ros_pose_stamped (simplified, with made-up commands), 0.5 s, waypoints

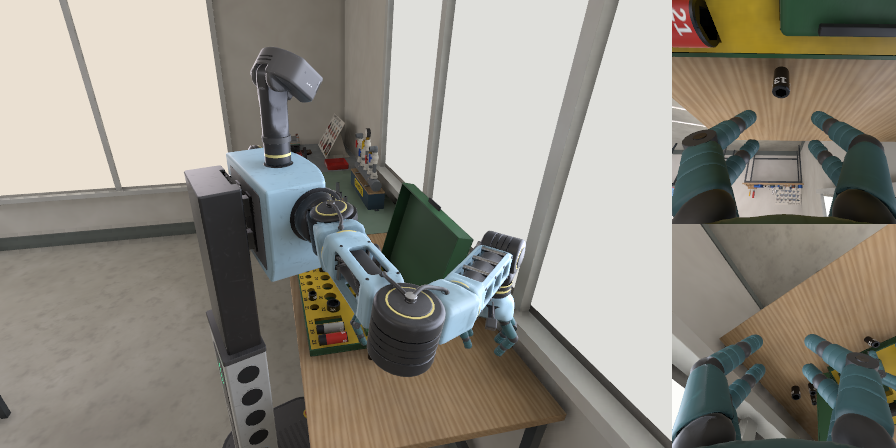R 329 -427 239, 3 -1 -100, -64 77 -2, 43, tips 19 -30 131, 19 29 131, -19 29 131, -19 -30 131. L 225 -182 90, -16 -50 -85, 95 -31 0, 56, tips 18 36 131, 19 -37 131, -19 -36 131, -19 36 131. Base. Camera -221 -790 812, 42 79 -45, 88 -48 -1
right_pose: {position: {x: 0.3288, y: -0.4272, z: 0.2388}, orientation: {x: -0.342, y: 0.939, z: -0.008, w: 0.011}}
right_gripper: {position: 0.0426}
right_thumb: {thumb_x: 0.0186, thumb_y: -0.0296, thumb_z: 0.1309}
right_index: {index_x: 0.0186, index_y: 0.0292, index_z: 0.1308}
right_middle: {middle_x: -0.0186, middle_y: 0.0291, middle_z: 0.1306}
right_ring: {ring_x: -0.0186, ring_y: -0.0297, ring_z: 0.1311}
left_pose: {position: {x: 0.2247, y: -0.1816, z: 0.0905}, orientation: {x: 0.777, y: 0.567, z: -0.223, w: 0.161}}
left_gripper: {position: 0.0563}
left_thumb: {thumb_x: 0.0182, thumb_y: 0.0360, thumb_z: 0.1307}
left_index: {index_x: 0.0186, index_y: -0.0365, index_z: 0.1311}
left_middle: {middle_x: -0.0186, middle_y: -0.0364, middle_z: 0.1311}
left_ring: {ring_x: -0.0186, ring_y: 0.0363, ring_z: 0.1309}
base: {forward: 0.0000, left: 0.0000, turn_left: 0.000}

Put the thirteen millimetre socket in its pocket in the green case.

right_pose: {position: {x: 0.3291, y: -0.4262, z: 0.2389}, orientation: {x: -0.343, y: 0.939, z: -0.008, w: 0.011}}
right_gripper: {position: 0.0428}
right_thumb: {thumb_x: 0.0186, thumb_y: -0.0289, thumb_z: 0.1307}
right_middle: {middle_x: -0.0186, middle_y: 0.0288, middle_z: 0.1307}
right_ring: {ring_x: -0.0186, ring_y: -0.0300, ring_z: 0.1312}
left_pose: {position: {x: 0.2221, y: -0.1780, z: 0.0749}, orientation: {x: 0.778, y: 0.566, z: -0.221, w: 0.164}}
left_gripper: {position: 0.0374}
left_thumb: {thumb_x: 0.0182, thumb_y: 0.0240, thumb_z: 0.1307}
left_index: {index_x: 0.0186, index_y: -0.0245, index_z: 0.1311}
left_middle: {middle_x: -0.0186, middle_y: -0.0244, middle_z: 0.1311}
left_ring: {ring_x: -0.0186, ring_y: 0.0243, ring_z: 0.1309}
base: {forward: 0.0001, left: 0.0000, turn_left: 0.000}
